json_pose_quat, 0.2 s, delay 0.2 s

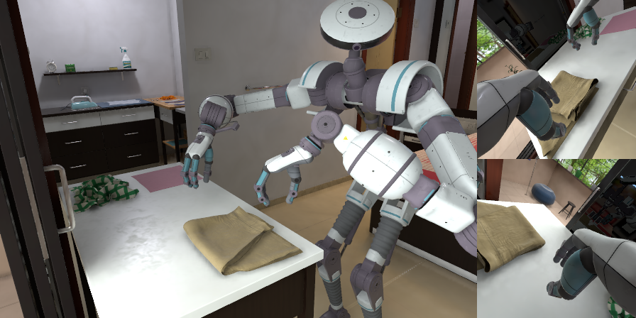R 687 -182 972, 7 4 -100, 90 43 8, 48, tips 21 23 153, 30 92 154, 6 92 155. L 576 115 983, 7 -5 -100, -88 47 -9, 50, tips 21 -23 153, 30 -93 155, 6 -93 154. Base. Camera 1150 822 1394, -50 -81 -30, -84 54 -3
{"right": {"position": [0.687, -0.182, 0.972], "rotation": [0.019, 0.531, 0.847, 0.034], "gripper": 0.048, "thumb": [0.021, 0.023, 0.153], "index": [0.030, 0.092, 0.154], "middle": [0.006, 0.092, 0.155]}, "left": {"position": [0.576, 0.115, 0.983], "rotation": [0.019, -0.515, 0.856, -0.039], "gripper": 0.050, "thumb": [0.021, -0.023, 0.153], "index": [0.030, -0.093, 0.155], "middle": [0.006, -0.093, 0.154]}, "base": [0.000, 0.000, 0.000]}

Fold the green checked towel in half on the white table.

{"left": {"position": [0.576, 0.114, 0.983], "index": [0.030, -0.092, 0.155], "middle": [0.006, -0.092, 0.154]}, "base": [0.002, -0.034, 0.002]}
